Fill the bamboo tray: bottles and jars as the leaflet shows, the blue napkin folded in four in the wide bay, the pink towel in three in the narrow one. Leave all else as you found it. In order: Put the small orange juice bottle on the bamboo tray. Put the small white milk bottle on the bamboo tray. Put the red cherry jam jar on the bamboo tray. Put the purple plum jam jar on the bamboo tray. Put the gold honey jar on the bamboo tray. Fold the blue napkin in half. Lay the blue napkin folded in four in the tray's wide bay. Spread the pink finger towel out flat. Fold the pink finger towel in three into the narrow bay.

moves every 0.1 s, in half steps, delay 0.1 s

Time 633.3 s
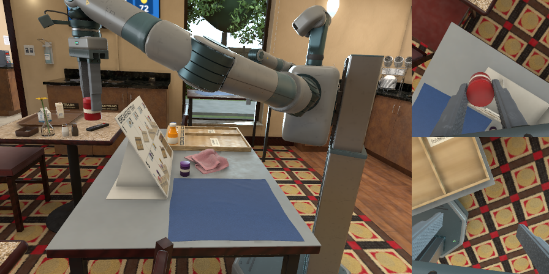C517 R570564636500600500542500591128e637519683 L427537423500600500430500571041e500503398

L528484629e485464535
L530496633
L530498635
L530498635
L530498635
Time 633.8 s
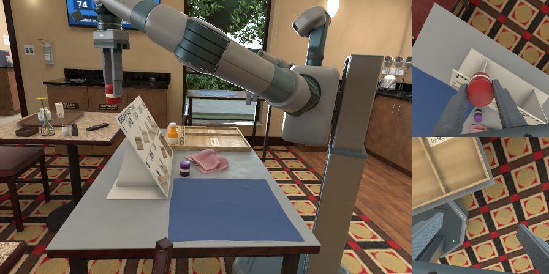C517 R570564636500600500542500591128e637519683 L432531449500600499430500571041e497495406

L530498635e469474562
L530498635e469472568
L530498633e470470574
L530498633e470474578
L528498632e470474584
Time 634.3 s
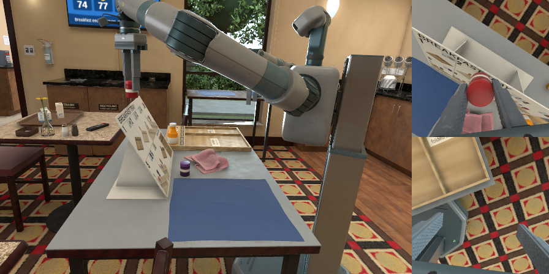C517 R570564636500600500542500591128e637519683 L439531481500600500430500571041e491489419

L528500632e471476588
L528506632
L530518631
L529534627
L527544622
